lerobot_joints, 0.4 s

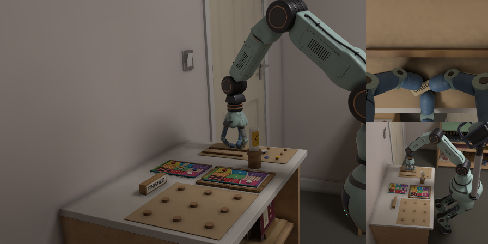R joints 28 33 97 8 41 4, 437 -247 802, 0 0 -100, 79 -61 0, 13, tips 0 -15 133, 10 6 132, -14 9 133. Torso joints 194. Base. Camera 50 1199 1253, 38 -90 -22, -93 -37 -7
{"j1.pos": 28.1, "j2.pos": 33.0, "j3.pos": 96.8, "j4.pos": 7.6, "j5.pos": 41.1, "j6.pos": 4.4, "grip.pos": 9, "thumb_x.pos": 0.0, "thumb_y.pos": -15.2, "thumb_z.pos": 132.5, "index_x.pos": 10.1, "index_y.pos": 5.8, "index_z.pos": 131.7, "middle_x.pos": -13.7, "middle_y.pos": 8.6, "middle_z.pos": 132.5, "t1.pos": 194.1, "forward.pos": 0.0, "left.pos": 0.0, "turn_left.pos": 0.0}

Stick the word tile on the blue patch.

{"j1.pos": 27.6, "j2.pos": 28.6, "j3.pos": 97.2, "j4.pos": 7.0, "j5.pos": 45.1, "j6.pos": 3.9, "grip.pos": 0, "thumb_x.pos": 0.0, "thumb_y.pos": -12.7, "thumb_z.pos": 130.8, "index_x.pos": 9.5, "index_y.pos": 5.0, "index_z.pos": 130.9, "middle_x.pos": -10.0, "middle_y.pos": 6.1, "middle_z.pos": 130.9, "t1.pos": 194.1, "forward.pos": 0.0, "left.pos": 0.2, "turn_left.pos": 0.0}
